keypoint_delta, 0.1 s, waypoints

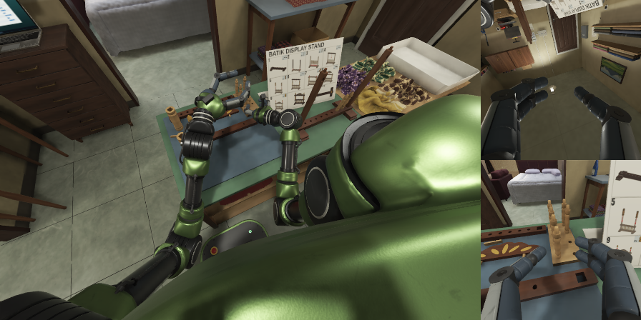R 69 546 602, -24 37 90, 96 -8 29, 44, tips 0 -31 145, 12 30 147, -12 30 146. L -1 310 444, 74 -23 63, -67 -27 69, 39, tips 0 29 145, 12 -28 146, -12 -27 146. Base. Head -26 61. Camera 673, 0 88 48, 100 0 0

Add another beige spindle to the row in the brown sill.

R492518511490489500499498501t500500501i500500500m500500500 L499501501505500496499498501t500500500i500500500m500500500 B500500500 E500500
